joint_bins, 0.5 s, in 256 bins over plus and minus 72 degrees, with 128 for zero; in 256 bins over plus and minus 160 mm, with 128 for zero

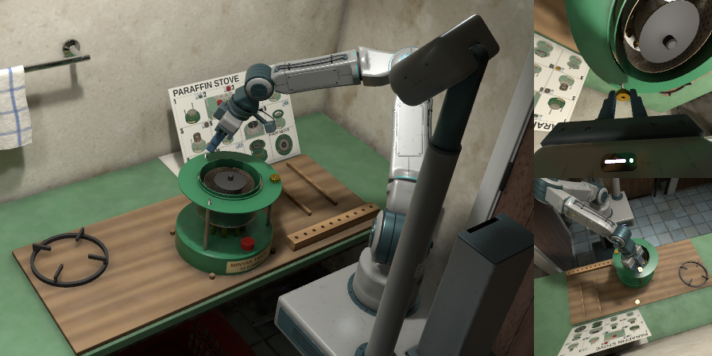R joints 46 50 79 107 -58 45 -168, 605 119 271, 33 29 -90, -66 75 1, 25. Torso joints 575. Base. Camera -630 977 1253, 62 -53 -58, -58 -81 12

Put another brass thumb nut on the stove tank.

123 130 124 125 126 127 129 46 128 128 128 128
